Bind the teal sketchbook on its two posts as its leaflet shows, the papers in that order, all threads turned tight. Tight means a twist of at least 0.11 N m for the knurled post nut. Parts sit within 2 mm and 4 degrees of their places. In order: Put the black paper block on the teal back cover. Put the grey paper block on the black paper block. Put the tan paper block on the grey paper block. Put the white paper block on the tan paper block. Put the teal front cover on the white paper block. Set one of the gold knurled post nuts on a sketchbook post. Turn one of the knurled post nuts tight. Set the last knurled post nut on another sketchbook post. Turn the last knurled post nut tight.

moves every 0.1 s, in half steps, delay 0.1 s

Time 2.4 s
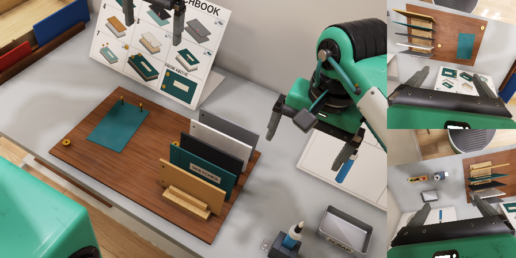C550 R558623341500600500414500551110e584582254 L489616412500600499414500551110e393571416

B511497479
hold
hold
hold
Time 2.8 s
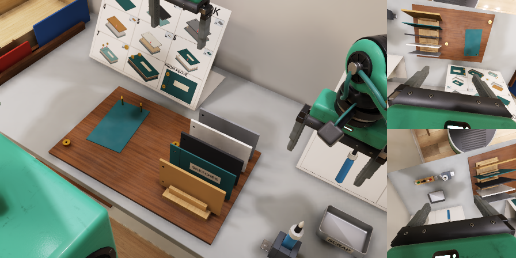C550 R563623336500600500417500555110e586582246 L498615410500600500417500555110e407571422

hold
R500504503500504503460 L501500502
R493506504498508504460 L497498500
R487510506498514507460
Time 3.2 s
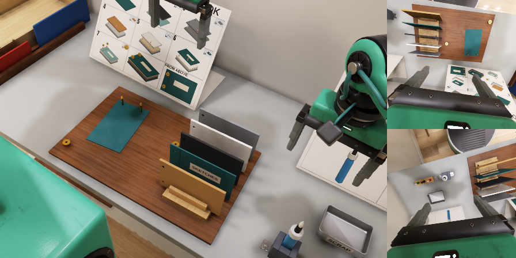C550 R563623337499600500418499557098e586582247 L499615410500600500417500555110e407571422

R485514510498518510460
R484522516497524515466
R483526517497530518500
R481528518495532519500
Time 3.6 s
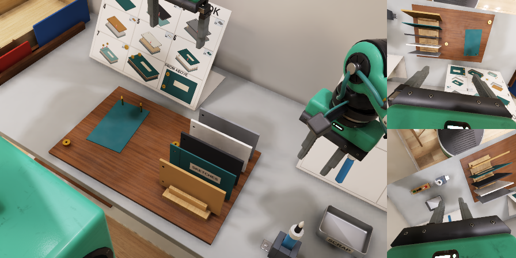C550 R561627339489599499428493569036e586583249 L498615410500600500416500555110e407571422

R479526518495532519500
R480528520494532518500
R481528518496532517500e503506513
R481528518497532518500e502506512
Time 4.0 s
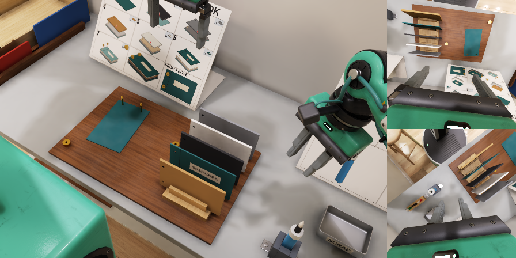C550 R557634343475597499448488584036e587585252 L498615410500600500417500555110e407571422

R481524521497532518500
R481526521495532519500
R481526521495532519500
R483526520497532518500
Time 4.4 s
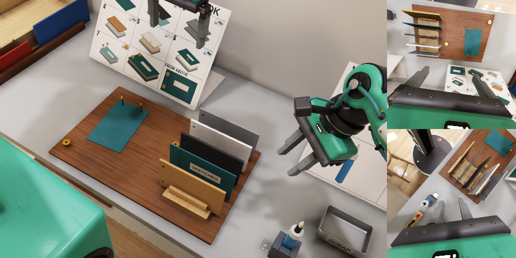C550 R554640348462592503471485595036e588587253 L498615410500600500416500555110e407571422

R481526518497532518500
R481524518497532518500
R483524520495532519500
R484524521495532519500e503510503
